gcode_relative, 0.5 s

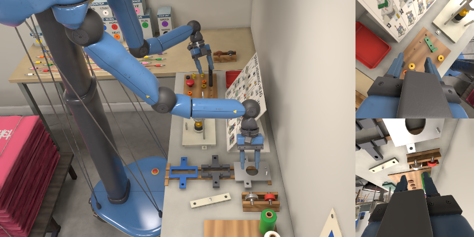R 592 -300 147, 0 -47 -88, 100 1 0, 44. L 428 332 151, 26 -46 -85, -87 -49 0, 58. Base. Camera 453 -1087 1175, -10 71 -69, 99 6 -9

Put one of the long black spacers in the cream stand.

T1 G91 G1 X0.0 Y0.0 Z0.0 A0.0 B0.0 C0.0 S44.2
T2 G91 G1 X19.1 Y37.9 Z-13.7 A-2.5 B-1.4 C-12.5 S57.9
